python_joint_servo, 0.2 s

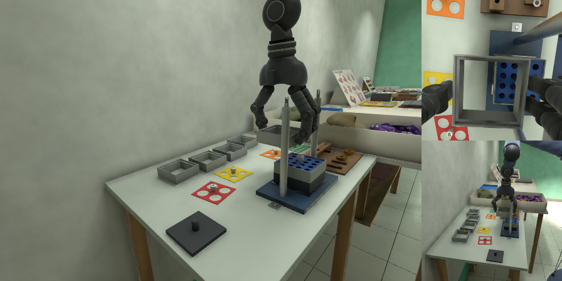R joints 116 39 -122 117 -74 12 11, 669 -246 142, -4 -9 -99, -89 46 -1, 85, tips 0 -57 177, 15 51 178, -15 51 178. Torso joints 658. Camera 658 304 286, 34 -90 -29, -94 -33 -6
arm.servo_j([2.026, 0.683, -2.121, 2.041, -1.298, 0.205, 0.185])
arm.gripper.move(0.085)
arm.move_thumb(0.000, -0.057, 0.177)
arm.move_index(0.015, 0.051, 0.178)
arm.move_middle(-0.015, 0.051, 0.178)
torso.move(0.658)

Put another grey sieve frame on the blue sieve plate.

arm.servo_j([2.019, 0.675, -2.102, 2.120, -1.298, 0.200, 0.272])
arm.gripper.move(0.071)
arm.move_thumb(0.000, -0.048, 0.176)
arm.move_index(0.015, 0.042, 0.178)
arm.move_middle(-0.015, 0.043, 0.178)
